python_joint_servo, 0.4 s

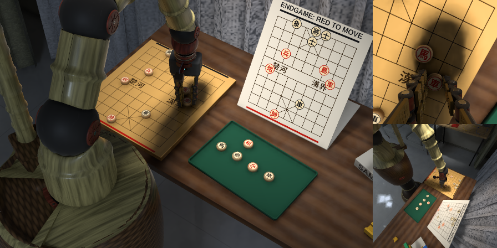R joints -35 38 42 76 0 24 -13, 498 334 47, 0 0 -100, 75 -66 0, 27. Torso joints 363. Base. Camera -164 -852 1449, 32 58 -75, 86 -51 -3
arm.servo_j([-0.618, 0.657, 0.740, 1.329, 0.001, 0.412, -0.233])
arm.gripper.move(0.027)
torso.move(0.363)
base.move(0.000, 0.000, 0.000)

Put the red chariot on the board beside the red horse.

arm.servo_j([-0.617, 0.666, 0.742, 1.323, 0.001, 0.405, -0.233])
arm.gripper.move(0.000)
